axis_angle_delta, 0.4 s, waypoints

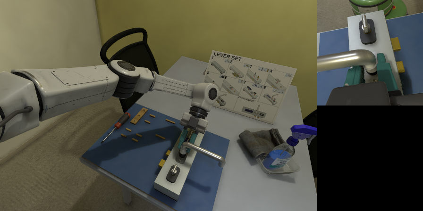R 553 -416 877, -65 38 -66, 51 86 0, 24. Base. Camera 165 -265 1415, 76 -8 -65, -5 -100 6

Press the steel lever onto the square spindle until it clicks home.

position: 0.0 0.0 -1.7; rotation: -0.70 0.71 0.01 0.5; gripper: 0.0
base: 0.0 0.0 0.0
